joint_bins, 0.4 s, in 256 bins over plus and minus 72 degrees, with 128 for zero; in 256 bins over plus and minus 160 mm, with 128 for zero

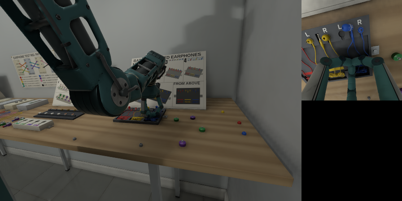R joints -51 16 90 32 -82 127, 305 372 10, 0 0 -100, 28 -96 0, 0, tips 0 -6 140, 7 4 140, -7 4 140. Torso joints 685. Base. Camera 195 -172 255, 20 93 -30, 97 -24 -10

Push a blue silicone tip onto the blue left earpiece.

128 128 130 128 127 129 6 128 118 128 136 132 128 120 133 127 128 128 128 128
